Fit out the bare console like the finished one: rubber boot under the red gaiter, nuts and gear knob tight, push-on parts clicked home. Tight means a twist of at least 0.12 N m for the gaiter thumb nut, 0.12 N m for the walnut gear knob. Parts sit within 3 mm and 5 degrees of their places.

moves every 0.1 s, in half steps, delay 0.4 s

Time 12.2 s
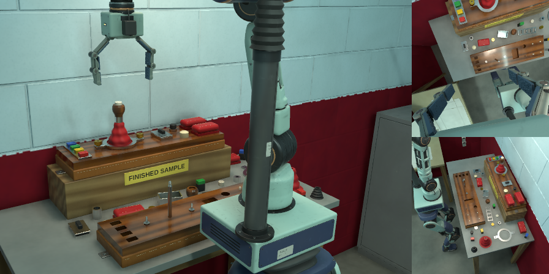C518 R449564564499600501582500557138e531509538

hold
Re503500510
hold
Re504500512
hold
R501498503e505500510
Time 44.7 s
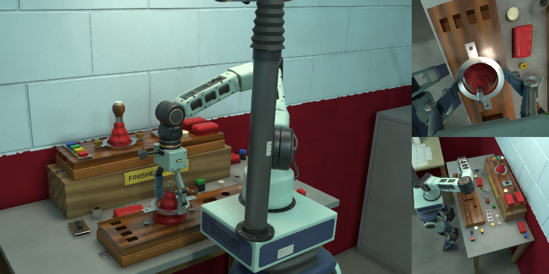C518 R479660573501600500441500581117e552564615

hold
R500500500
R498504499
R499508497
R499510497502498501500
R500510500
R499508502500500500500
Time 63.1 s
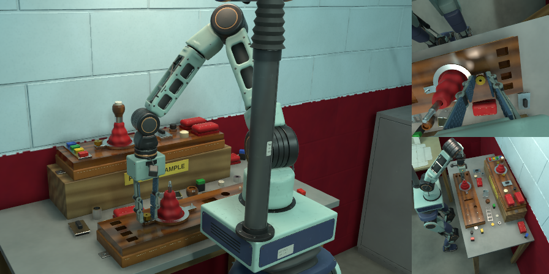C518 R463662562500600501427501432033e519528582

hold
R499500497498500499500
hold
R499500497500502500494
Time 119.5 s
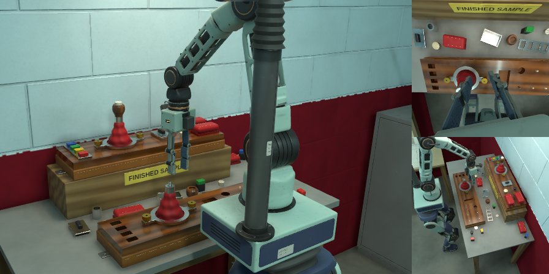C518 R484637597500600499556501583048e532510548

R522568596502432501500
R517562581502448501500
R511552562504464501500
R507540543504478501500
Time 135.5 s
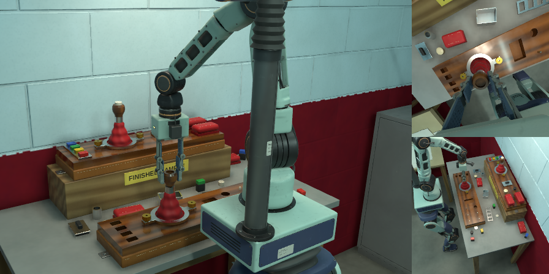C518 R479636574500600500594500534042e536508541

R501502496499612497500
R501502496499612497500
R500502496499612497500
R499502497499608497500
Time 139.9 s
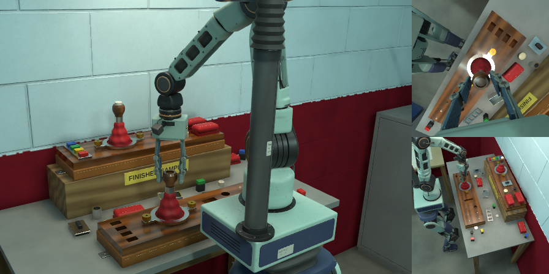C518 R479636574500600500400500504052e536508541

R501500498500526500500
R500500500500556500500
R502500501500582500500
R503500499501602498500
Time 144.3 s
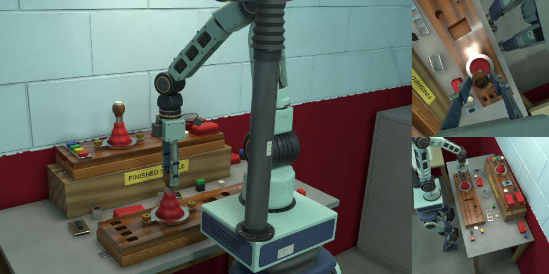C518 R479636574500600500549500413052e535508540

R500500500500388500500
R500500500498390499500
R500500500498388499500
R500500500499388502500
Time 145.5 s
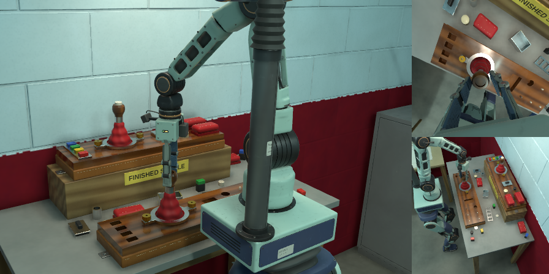C518 R479636574500600500509500600052e536508540

R500500500499388502500
R500500500500390500500
R500500500500410500500
R500500500500438500487
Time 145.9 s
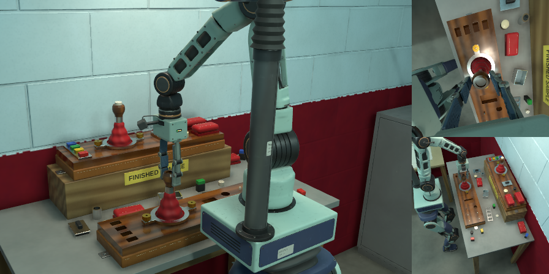C518 R479636574501600500432501573052e535508541

R500500500500468500500
hold
R500500500500498500500
R502500501500500500494
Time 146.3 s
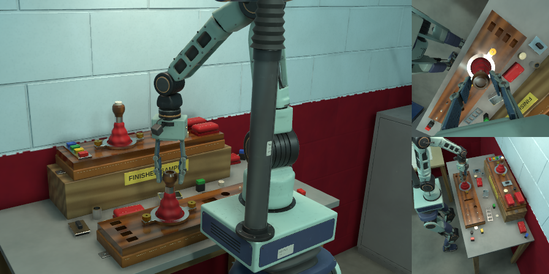C518 R479636574501600500400501504052e536508541

hold
R502500501500502500500
R502500501500526500500
R502500501500556500500
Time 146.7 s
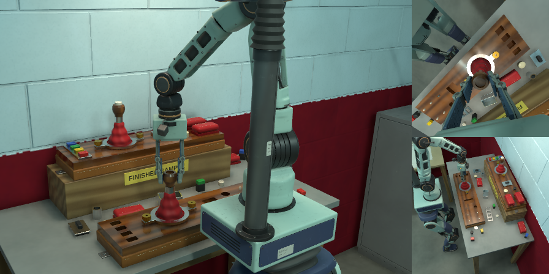C518 R479636574501600500401501489042e536508541

R502500501500582500500
R502500501500602500500
R502500501500612500500
R503500499501612498500
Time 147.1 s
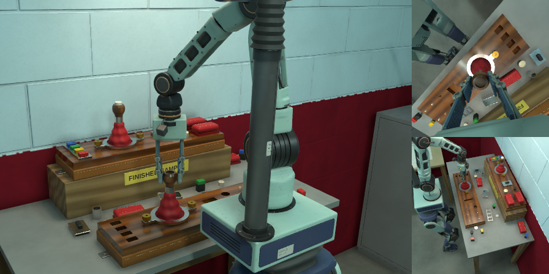C518 R479636574500600500400500497042e536508541

R503500499501614498500
R503500499501614498500
R503500499501614498500
R503500499501614498500
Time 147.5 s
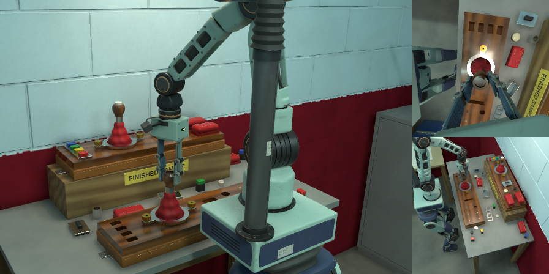C518 R479636574500600500422500562042e535508541

R503500497501614498500
R503500497501614498500
R503500497501614498500
R503500497501612498500
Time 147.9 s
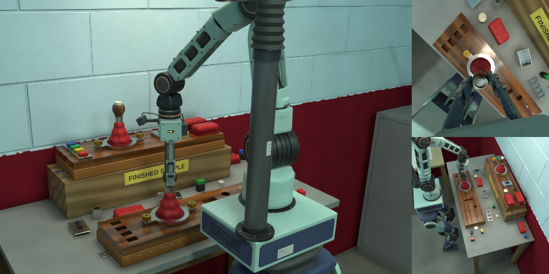C518 R479636574500600500495500600042e535508541

R503500497501614496500
R503500497501614496500
R503500497501614496500
R501500496501614496500
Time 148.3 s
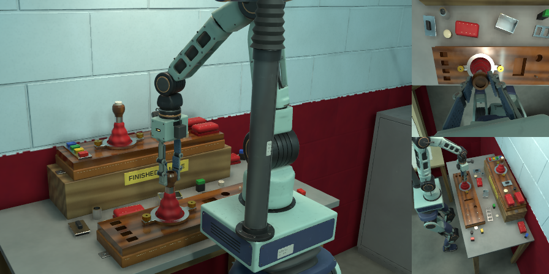C518 R479636574499600500571501570042e535508540

R501500496499612497500
R501500496499614497500
R501500496499614497500
R501500496499614497500
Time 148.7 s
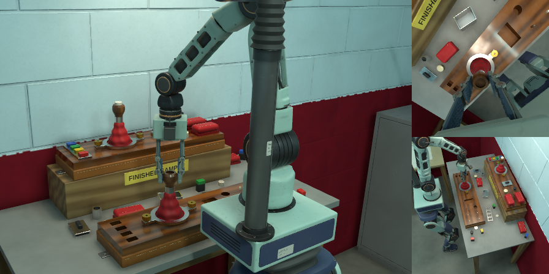C518 R479636574499600500600501492042e535508540

R501500496499612497500
R501500498499610497500
R501500498498590499500
R501500498500562500500
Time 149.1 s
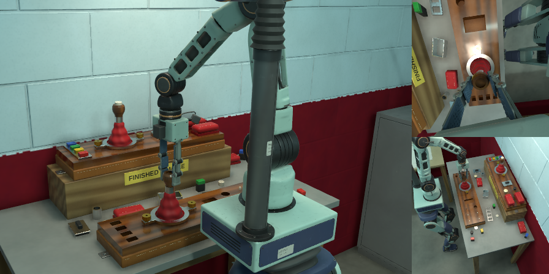C518 R479636574500600501560501420042e535508539

R501500498500534500500
hold
hold
R501500498500500500510
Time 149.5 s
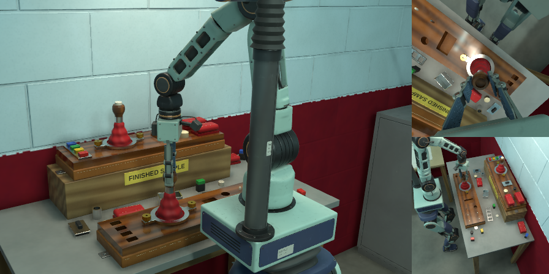C518 R479636574500600500487500401042e535508540

hold
hold
hold
R499500502500496500500
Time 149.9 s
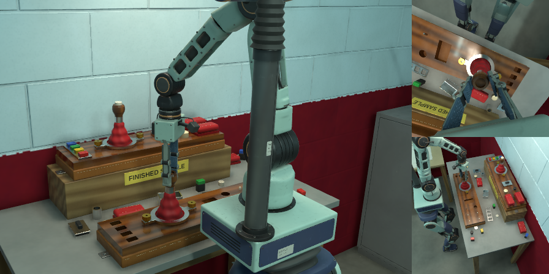C518 R479636574500600500472500404042e535508540

R499500502500474500500
R500500500500446500500
R498500499498418499500
R500500500497400501500
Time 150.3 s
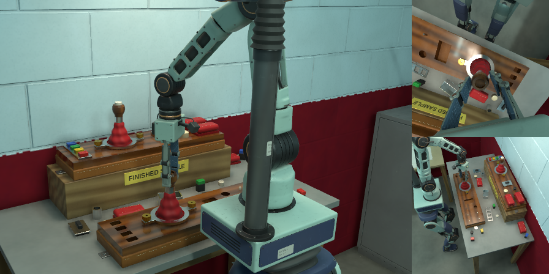C518 R479636574500600500472500404052e535508539

R500500500499392502500
R500500500499388502500
R500500500500388500500
R500500500500388500500
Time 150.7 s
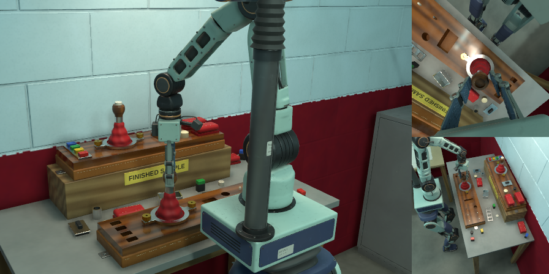C518 R479636574501600500510500400052e535508540

R500500500500388500500
R500500500498388499500
R500500500498388499500
R500500500499388502500
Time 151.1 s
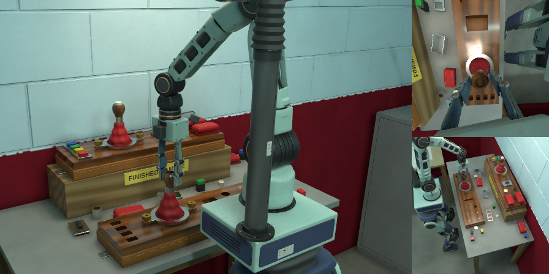C518 R479636574500600500580500440052e535508540

R500500500499388502500
R500500500500388500500
R500500500498388499500
R500500500498388499500
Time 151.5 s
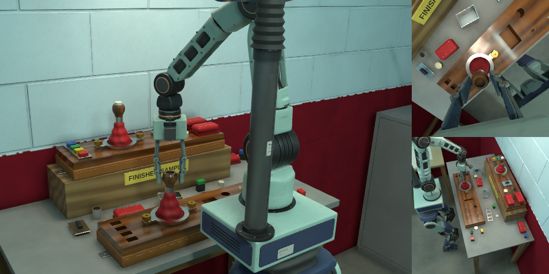C518 R479636574501600500598499521052e535508540

R500500500500388500500
R500500500499388502500
R500500500499388502500
R500500500500388500500
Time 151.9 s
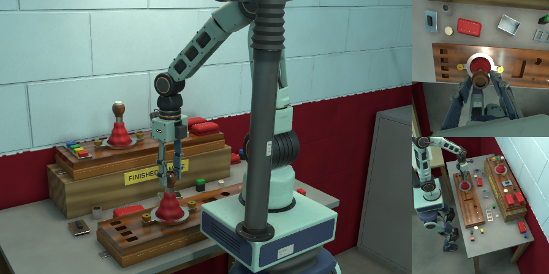C518 R479636574500600500549500587052e535508540

R500500500500388500500
R500500500500388500500
R500500500500388500500
R500500500500390500500
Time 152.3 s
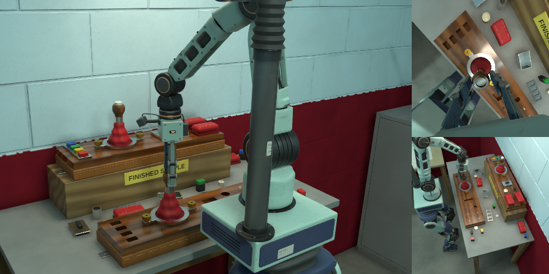C518 R479636574500600500467500595052e535508540

R500500500498412499500
R500500500498440499487
R500500500499468502500
R500500500499488502500
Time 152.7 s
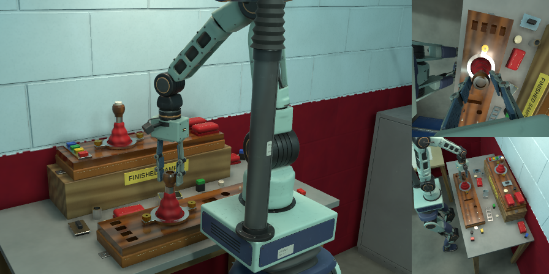C518 R479636574500600500408500538052e535508540

R502498501500498500493
hold
hold
R502498501500502500500
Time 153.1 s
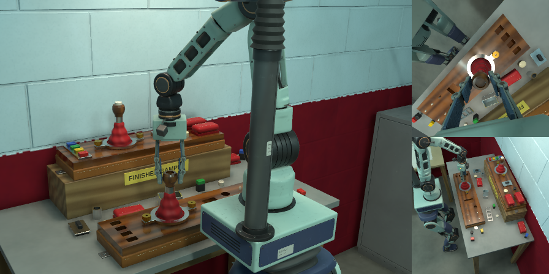C518 R479636574500600500400500490043e535508541

R502498501500524500500
R502498501500552500500
R502500501501578498500
R502500501501596498500
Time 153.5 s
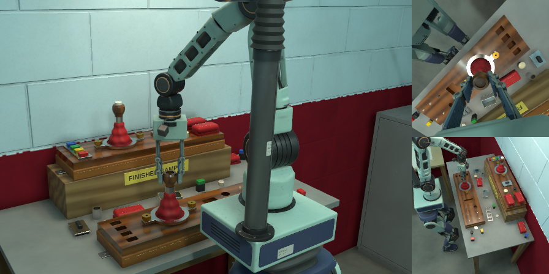C518 R479636574500600500401500489042e535508541

R502500501501606498500
R502500501501606498500
R503500499501606498500
R504500500501606498500
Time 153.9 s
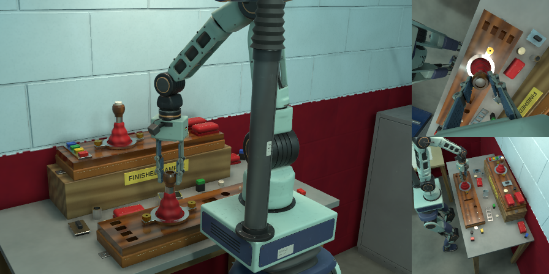C518 R479636574500600500405500532042e535508541

R504500500501608498500
R504500500501608498500
R504500500501608498500
R505500498501608498500
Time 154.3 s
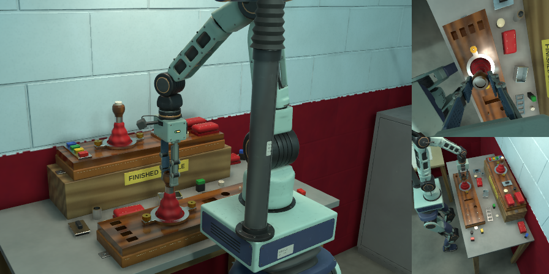C518 R479636574500600500456500590042e535508540

R503500497501606498500
R503500497501606498500
R503500497501608498500
R503500497501606498500
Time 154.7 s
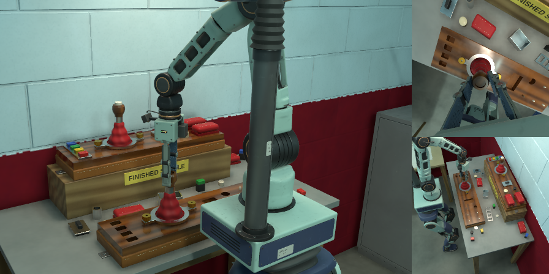C518 R478636574500600500535500594042e535508540

R503500497501606498500
R503500497499604497500
R501500496499586497500
R501500496501560498500
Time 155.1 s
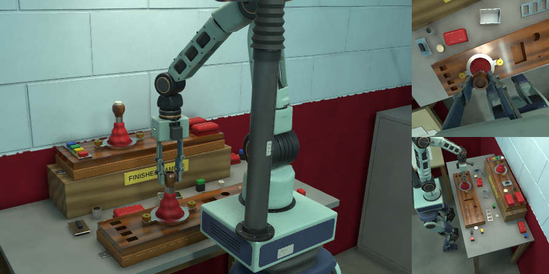C518 R479636574499600500591501541042e535508540

R501500496501532498500
R501500496499512497500
hold
hold
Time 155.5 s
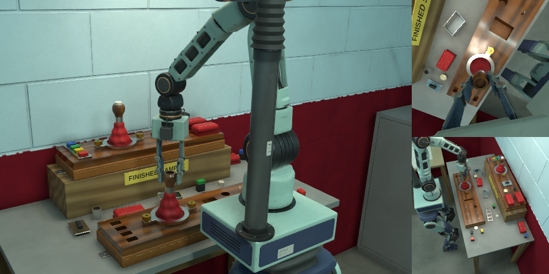C518 R479636574499600500597501474042e535508540

R501500496499518497490
R501500496499534497500
R501500496499538497500
R501500496499540497500
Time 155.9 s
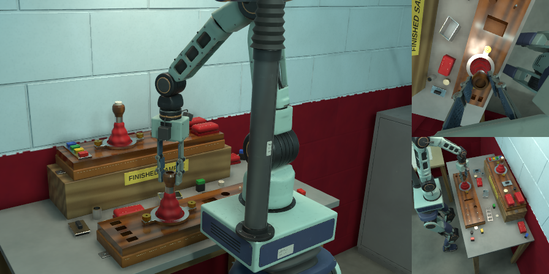C518 R479636574499600501594501466042e535508540

R501500496499540497500
R500500496499540497500
R500500496499540497500
R500500496499540497500
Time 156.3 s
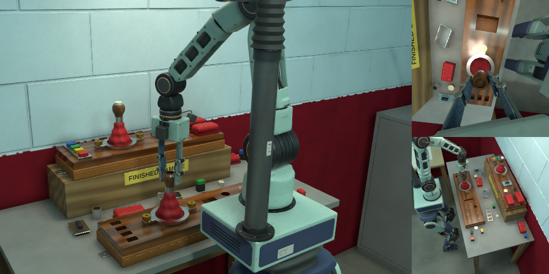C518 R479636574499600501583501445042e535508539

R500500496499540497500
R500500496499540497500
R499500497499540497500
R499500497498540499500
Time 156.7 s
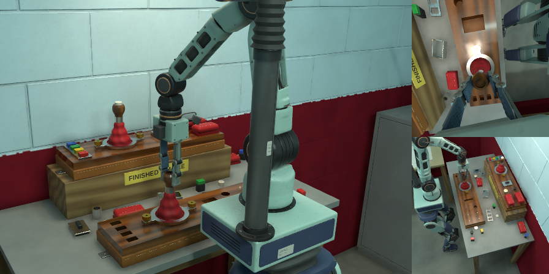C518 R479636574499600501563501423042e535508539

R499500497498530499500
R500500500500500500500
hold
hold
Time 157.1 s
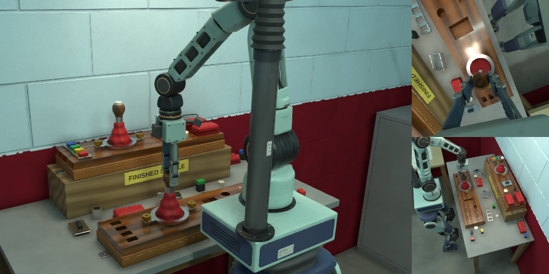C518 R479636574500600501539501408042e535508539

hold
hold
R500500500500500500510
hold
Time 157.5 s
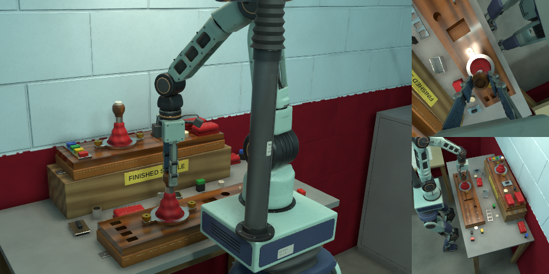C518 R479636574500600501535501406042e535508539

hold
hold
hold
hold
hold
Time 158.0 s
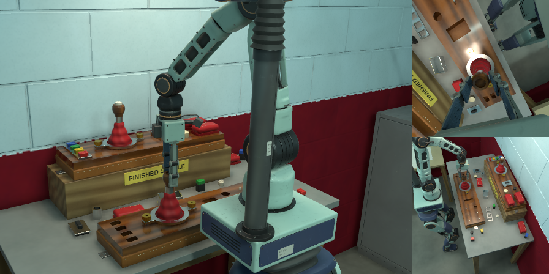C518 R479637574500600501535501406052e535508539

hold
Re505500508
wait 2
Re505500508
R498498499
Re507500509
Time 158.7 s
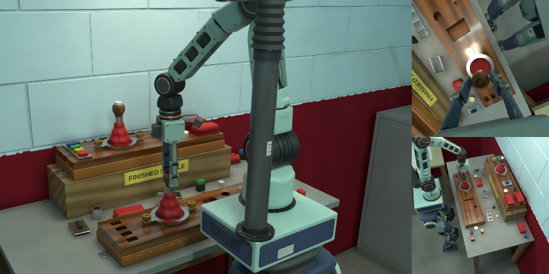C518 R479637574500600501535501406052e535508540

hold
Re507500509
hold
R500500500499500502500e510500514
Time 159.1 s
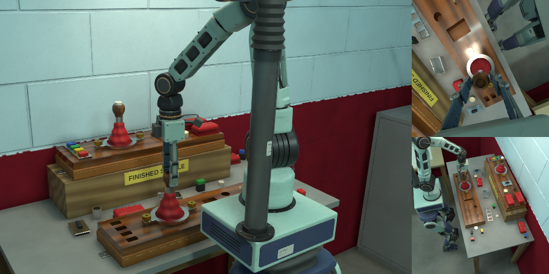C518 R479636574500600501535501406052e536508541

Re512502519
Re512502519
Re513504522
Re516504527
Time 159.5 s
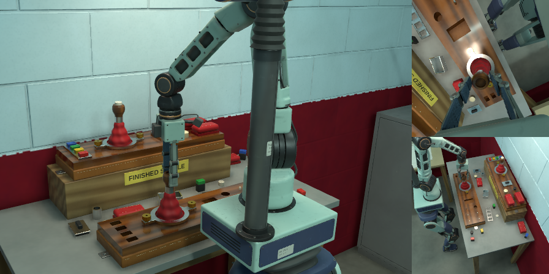C518 R479636574500600501535501406052e537508543

Re517506534
Re521508540
R499492502e524508534
R499474502e522500499
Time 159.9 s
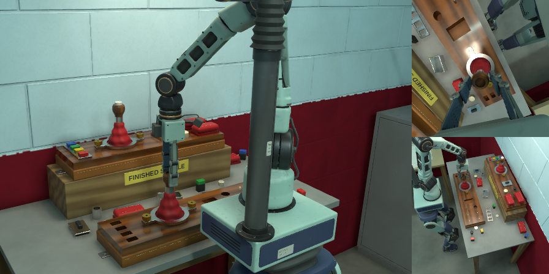C518 R479637574500600501535501406052e540509547

R500456500e520494473
R502448501
R508454514500496500500
R520476539501486498500
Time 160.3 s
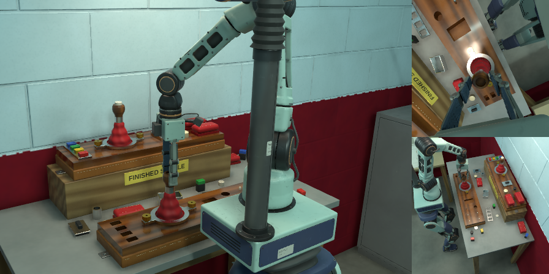C518 R479635574500600501535501406052e544510555

R530502564501474498500
R538522587501462496500
R546534600502452494497e525528575
R548542607504442495500e535538590
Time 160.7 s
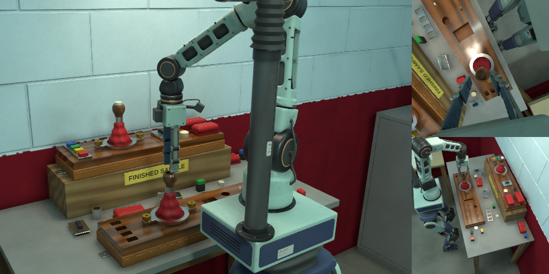C518 R480625576500600501538501407052e551510551

R547546609506436496494e539544585
R548546605508432496500e542548577
R548548605510430497497e547552569
R548548607510428497500e549558563
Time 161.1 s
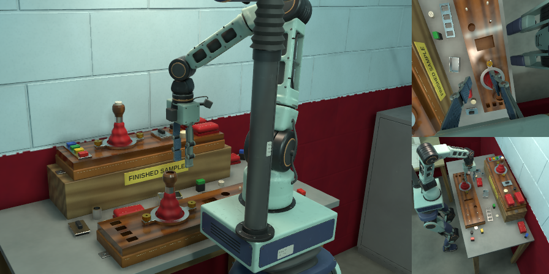C518 R489631596502600502565500424050e556514563

R547548609510426497500e552562555
R547548609509428499500e556566551
R548548607510430502497e556568544
R548550607510434502500e556574540
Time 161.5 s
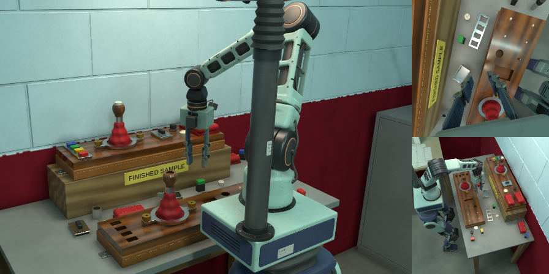C518 R500641619502600507594500466043e566525581

R547550603510442502500e551576534
R544550600508448501500e543578533
R543546593506458502500e532574529
R534542576506470502500e521560523
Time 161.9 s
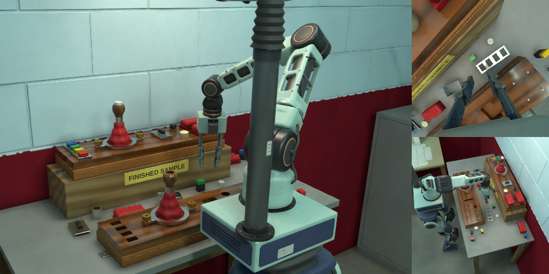C518 R510652642497599512598500519040e578540593

R525534554504480501500e513544516
R512526530504490500500e505526510
R504516512
R499506502502500501500
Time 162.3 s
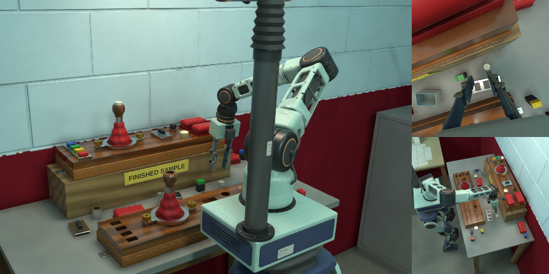C518 R520663662491599513585500552040e587557601

R500502500
hold
hold
hold
